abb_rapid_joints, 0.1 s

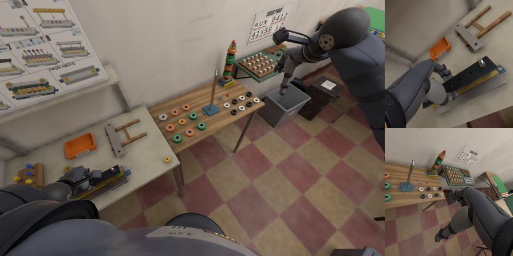R joints 66 38 -46 103 -133 97 -136, 600 -197 1188, 0 0 -100, 100 0 0, 96, tips 15 -12 123, 21 106 124, 4 106 125, -13 107 122, -28 104 102. L joints -50 15 30 131 9 -59 38, 225 452 883, -1 1 -100, -73 -69 0, 31, tips 15 -22 124, 24 -67 125, 7 -68 125, -10 -43 56, -22 -42 51. Torso joints 820. Base. Camera 121 13 1521, 57 10 -82, 18 -98 0
T_ROB_R: MoveAbsJ [66.4,37.9,-45.7,103.0,-133.1,96.6,-136.1], vmax, fine, tool0;
T_ROB_R: g_MoveTo 96.0;
T_ROB_R: Set_thumb [15.0,-12.0,123.1];
T_ROB_R: Set_index [21.1,105.7,124.2];
T_ROB_R: Set_middle [4.0,106.3,125.3];
T_ROB_R: Set_ring [-12.5,106.7,121.6];
T_ROB_R: Set_little [-28.1,104.4,102.2];
T_ROB_L: MoveAbsJ [-49.8,14.6,30.1,131.3,9.3,-58.7,38.3], vmax, fine, tool0;
T_ROB_L: g_MoveTo 30.6;
T_ROB_L: Set_thumb [15.2,-21.7,124.2];
T_ROB_L: Set_index [23.6,-67.1,125.4];
T_ROB_L: Set_middle [6.7,-67.6,125.1];
T_ROB_L: Set_ring [-9.7,-42.7,55.9];
T_ROB_L: Set_little [-21.6,-41.9,50.8];
Set_torso [820.1];
Set_base [0.0,0.0,0.0];

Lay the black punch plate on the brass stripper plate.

T_ROB_R: MoveAbsJ [66.4,37.9,-45.8,103.0,-133.1,96.6,-136.1], vmax, fine, tool0;
T_ROB_L: MoveAbsJ [-49.7,14.7,30.1,131.2,9.4,-58.9,38.3], vmax, fine, tool0;
T_ROB_L: g_MoveTo 32.1;
T_ROB_L: Set_thumb [15.2,-20.2,124.2];
T_ROB_L: Set_index [23.7,-68.6,125.4];
T_ROB_L: Set_middle [6.6,-69.2,125.1];
T_ROB_L: Set_ring [-10.2,-42.2,56.1];
T_ROB_L: Set_little [-21.1,-41.7,51.1];
Set_base [-0.1,0.0,0.0];
